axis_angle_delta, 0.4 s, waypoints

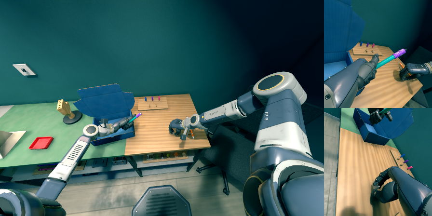R 471 -121 821, 0 1 -100, 64 77 0, 7, tips 15 35 124, 24 58 125, 7 57 125, -10 43 56, -22 42 51. L 482 120 904, -19 -85 -49, -98 18 7, 0, tips 54 -100 78, 23 -46 56, 6 -43 52, -12 -41 46, -28 -38 49. Base. Head -5 48. Camera 113 -6 1484, 66 -6 -74, -9 -100 0

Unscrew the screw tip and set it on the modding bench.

right position: 0.0 0.0 -2.3; rotation: -0.54 -0.34 -0.77 0.1; gripper: 0.0; thumb: 0.1 0.9 -0.3; index: -0.1 -0.6 -0.2; middle: 0.0 -0.4 -0.2; ring: 0.0 -0.1 0.0; little: 0.0 0.0 0.0
left position: 0.0 0.1 0.1; rotation: -0.99 -0.12 -0.06 0.7; thumb: 0.0 0.0 0.0; index: 0.0 -0.1 -0.1; middle: 0.0 -0.2 0.0; ring: 0.0 -0.2 0.0; little: 0.0 -0.1 -0.1
base: 0.0 0.0 0.0
head: 0.1 -0.1
